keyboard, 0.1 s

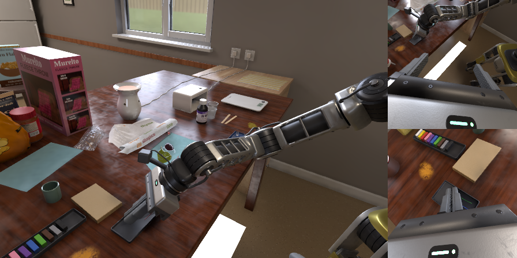R -119 427 359, -70 69 -17, -24 0 97, 3. L 162 197 110, -6 62 78, 99 12 -2, 110. Camera 447, 3 47 88, 100 -6 0

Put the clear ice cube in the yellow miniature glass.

R> d4 r5 w6 q1 z2
